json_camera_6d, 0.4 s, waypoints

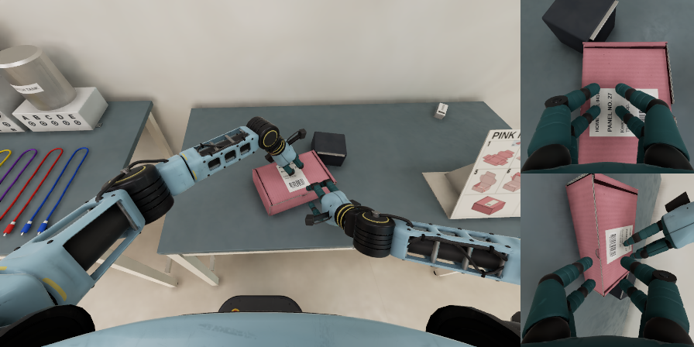R 165 64 606, -23 -23 94, -20 -94 -28, 37, tips 19 -27 131, 19 26 131, -19 26 132, -19 -26 132. L 115 -36 707, 50 31 81, 36 77 -52, 20, tips 19 18 131, 19 -18 131, -19 -18 131, -19 20 131. Base. Head 0 55. Camera 1462, 0 -57 -82
{"right": {"position": [0.165, 0.064, 0.606], "rotation": [-0.952, 0.253, -0.175, -0.198, -0.940, -0.278], "gripper": 0.037, "thumb": [0.019, -0.027, 0.131], "index": [0.019, 0.026, 0.131], "middle": [-0.019, 0.026, 0.132], "ring": [-0.019, -0.026, 0.132]}, "left": {"position": [0.115, -0.036, 0.707], "rotation": [0.788, -0.551, -0.275, 0.360, 0.775, -0.519], "gripper": 0.020, "thumb": [0.019, 0.018, 0.131], "index": [0.019, -0.018, 0.131], "middle": [-0.019, -0.018, 0.131], "ring": [-0.019, 0.020, 0.131]}, "base": [0.000, 0.000, 0.000], "head": [0.001, 0.960]}

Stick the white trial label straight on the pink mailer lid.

{"right": {"position": [0.256, 0.022, 0.611], "rotation": [-0.943, 0.277, -0.185, -0.269, -0.961, -0.064], "gripper": 0.060, "thumb": [0.019, -0.039, 0.131], "index": [0.019, 0.039, 0.131], "middle": [-0.019, 0.038, 0.131], "ring": [-0.019, -0.038, 0.131]}, "left": {"position": [0.131, -0.018, 0.665], "rotation": [0.778, -0.567, -0.270, 0.376, 0.765, -0.523], "gripper": 0.020, "thumb": [0.019, 0.018, 0.131], "index": [0.019, -0.018, 0.131], "middle": [-0.019, -0.019, 0.131], "ring": [-0.019, 0.019, 0.131]}, "base": [0.000, 0.000, 0.000], "head": [0.003, 0.959]}
